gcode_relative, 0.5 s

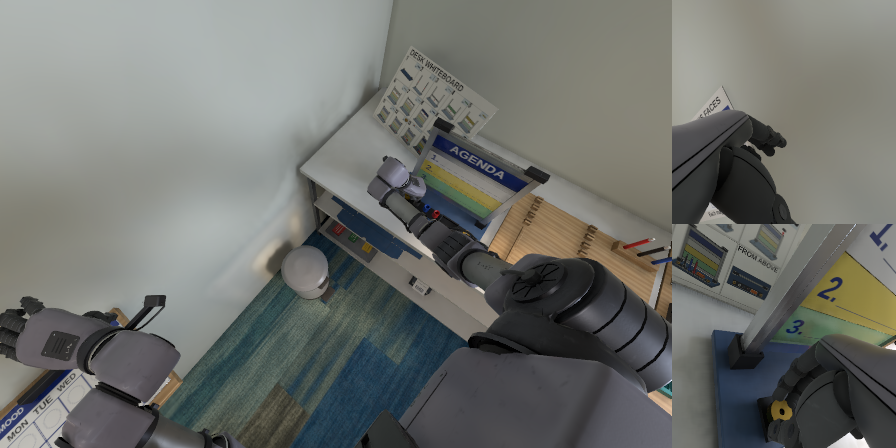R 358 -579 39, 0 0 -100, -57 -82 0, 17, tips 12 30 124, 22 61 124, 5 62 125, -12 43 56, -28 40 51. L 560 273 397, 65 28 -71, -56 -45 -69, 96, tips 15 12 123, 26 -105 124, 5 -106 125, -16 -106 122, -40 -102 103. Base. Camera 202 -41 869, 29 -28 -92, -70 -71 0

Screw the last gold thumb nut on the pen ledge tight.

T1 G91 G1 X0.0 Y0.0 Z0.0 A0.0 B0.0 C0.0 S19.3
T1 M100 (thumb) -11.6 -36.8 15.5
T1 M100 (index) 1.1 15.3 5.5
T1 M100 (middle) 0.0 19.7 8.7
